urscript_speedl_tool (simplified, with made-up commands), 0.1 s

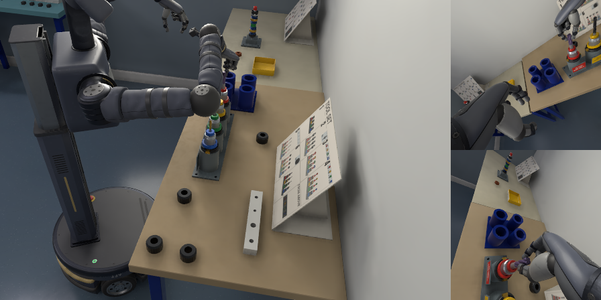R 34 704 1297, 0 100 -1, 67 1 75, 3, tips 16 34 125, 16 59 126, 6 45 63, -10 43 56, -22 42 51. L -184 634 1551, 0 100 0, -100 0 -5, 46, tips 15 -16 124, 24 -77 125, 6 -78 125, -10 -40 66, -21 -39 59. Base. Camera 937, 4 65 76, 100 -6 0

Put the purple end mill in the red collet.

right: speedl(in_tool([-0.001, -0.003, 0.033, 0.00, 0.00, 0.00]), a=5)
right: rq_move(255)
right: set_thumb([0.000, 0.000, 0.000])
right: set_index([0.000, 0.000, 0.000])
right: set_middle([0.000, 0.000, 0.000])
right: set_ring([0.000, 0.000, 0.000])
right: set_little([0.000, 0.000, 0.000])
left: speedl(in_tool([0.000, 0.000, 0.000, 0.00, 0.00, 0.00]), a=5)
left: rq_move(131)
left: set_thumb([0.000, 0.000, 0.000])
left: set_index([0.000, 0.000, 0.000])
left: set_middle([0.000, 0.000, 0.000])
left: set_ring([0.000, 0.000, 0.000])
left: set_little([0.000, 0.000, 0.000])
set_base([0.000, 0.000, 0.00])
